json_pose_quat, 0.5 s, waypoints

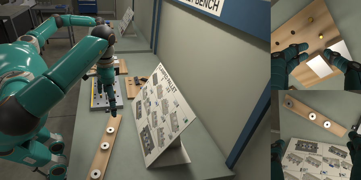R 361 -409 260, 0 0 -100, 0 100 0, 126, tips 0 -75 146, 12 74 147, -12 74 147. L 535 386 108, -1 0 -100, 76 65 0, 30, tips 0 24 145, 12 -23 147, -12 -23 147. Base. Camera 235 -921 663, 35 75 -56, 92 -40 3
{"right": {"position": [0.361, -0.409, 0.260], "rotation": [0.001, 0.000, 1.000, 0.000], "gripper": 0.126, "thumb": [0.000, -0.075, 0.146], "index": [0.012, 0.074, 0.147], "middle": [-0.012, 0.074, 0.147]}, "left": {"position": [0.535, 0.386, 0.108], "rotation": [0.003, -0.416, -0.910, 0.000], "gripper": 0.030, "thumb": [0.000, 0.024, 0.145], "index": [0.012, -0.023, 0.147], "middle": [-0.012, -0.023, 0.147]}, "base": [0.000, 0.000, 0.000]}

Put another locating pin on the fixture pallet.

{"right": {"rotation": [0.000, 0.000, 1.000, 0.000]}, "left": {"position": [0.536, 0.411, 0.073], "rotation": [0.004, -0.356, -0.935, -0.001], "gripper": 0.031, "thumb": [0.000, 0.025, 0.146], "middle": [-0.012, -0.024, 0.147]}}
